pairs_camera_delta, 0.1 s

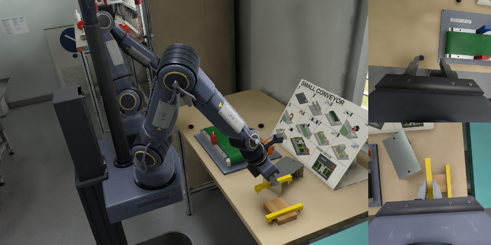R 298 193 1006, 54 65 53, 32 42 -85, 13. L 17 -102 1486, 53 66 52, 32 42 -85, 54. Base. Camera 789, -11 -87 -47

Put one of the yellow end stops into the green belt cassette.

R: position x=-16 y=-47 z=+26 rotation rx=+0.0 ry=-0.1 rz=-0.1 grip=-13 | L: position x=+0 y=+0 z=+1 | base forward=+0 left=+0 turn_left=+0.0
